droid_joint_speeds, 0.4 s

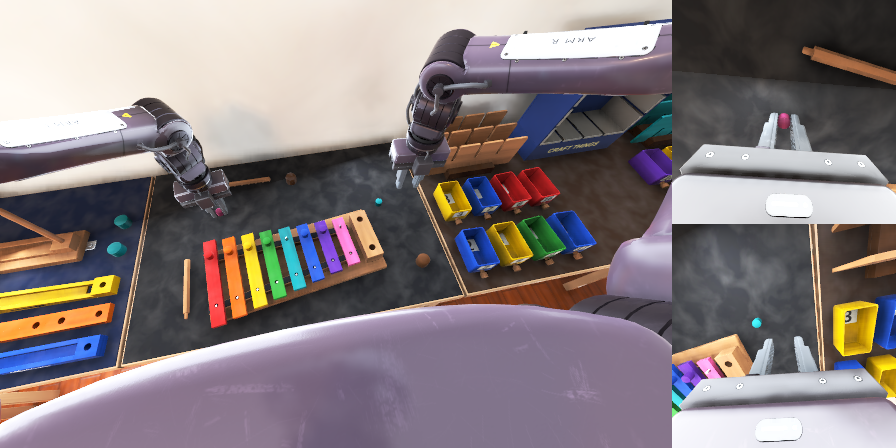R joints 112 47 -125 101 -69 11 -33, 485 -260 862, 0 0 -100, -10 -100 0, 30. L joints 97 31 -125 78 -60 12 -32, 551 221 775, 0 0 -100, 17 -99 0, 17. Torso joints 675. Base. Camera 122 -13 1369, 48 -9 -87, -19 -98 0

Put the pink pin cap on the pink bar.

[0.00, 0.01, 0.00, 0.01, 0.00, 0.00, 0.00, 0.73, 0.17, 0.00, 0.13, 0.26, -0.20, -0.01, 0.21, 1.00, 0.000, 0.000, 0.000, 0.000]
